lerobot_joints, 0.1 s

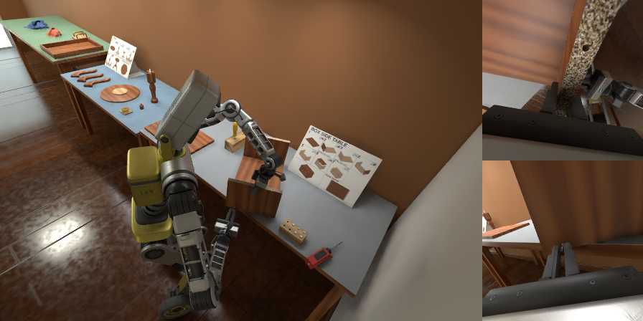R joints 6 51 -70 108 -144 -28 -11, 296 -40 754, 51 86 1, 86 -51 0, 9. L joints 115 -8 -125 75 -43 77 32, 391 -44 897, -24 14 -96, -51 -86 0, 18. Torso joints 348. Base. Camera 17 -752 1780, 28 69 -66, 95 -30 9
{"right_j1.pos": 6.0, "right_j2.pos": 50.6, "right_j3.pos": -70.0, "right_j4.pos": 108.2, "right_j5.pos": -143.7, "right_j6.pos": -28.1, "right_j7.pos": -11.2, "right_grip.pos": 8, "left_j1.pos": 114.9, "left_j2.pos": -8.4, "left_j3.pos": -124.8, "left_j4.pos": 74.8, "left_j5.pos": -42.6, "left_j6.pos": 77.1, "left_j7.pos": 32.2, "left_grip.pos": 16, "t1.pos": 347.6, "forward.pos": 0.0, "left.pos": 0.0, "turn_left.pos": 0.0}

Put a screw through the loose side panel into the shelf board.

{"right_j1.pos": 6.1, "right_j2.pos": 50.3, "right_j3.pos": -69.9, "right_j4.pos": 108.1, "right_j5.pos": -143.7, "right_j6.pos": -27.8, "right_j7.pos": -11.3, "right_grip.pos": 21, "left_j1.pos": 115.0, "left_j2.pos": -8.6, "left_j3.pos": -124.9, "left_j4.pos": 74.6, "left_j5.pos": -42.6, "left_j6.pos": 77.4, "left_j7.pos": 32.3, "left_grip.pos": 0, "t1.pos": 347.8, "forward.pos": 0.0, "left.pos": 0.0, "turn_left.pos": 0.0}
